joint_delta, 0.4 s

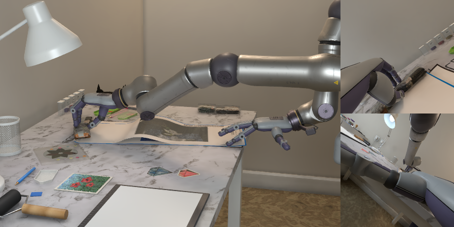R joints -67 78 112 31 -61 -12, 340 282 714, 34 31 -89, 66 59 46, 106, tips 134 1 35, 30 126 132, 5 158 122, -21 151 116. L joints 28 74 43 -151 18 137, 806 555 767, 43 26 -86, -73 -46 -51, 21, tips 17 -34 136, 24 -73 137, 5 -71 137, -13 -67 134. Camera -645 1591 1284, 69 -68 -26, -70 -71 0

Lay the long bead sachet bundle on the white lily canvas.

R497502511501502502500t500500500i499488505r500500500 L494517465599475404499t500500500i500500500m500500500r500500500
